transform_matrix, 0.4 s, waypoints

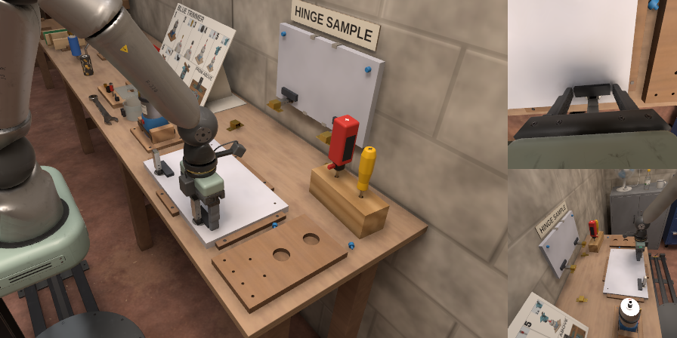R 369 -183 33, 0 0 -100, 1 -100 0, 75. Camera 90 -778 624, 46 67 -58, 83 -56 1
matrix: 1.000 0.006 -0.002 0.369 0.006 -1.000 0.002 -0.183 -0.002 -0.002 -1.000 0.033; gripper: 0.075

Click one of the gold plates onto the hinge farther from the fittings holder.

matrix: 1.000 0.006 -0.002 0.384 0.006 -1.000 0.002 -0.162 -0.002 -0.002 -1.000 0.057
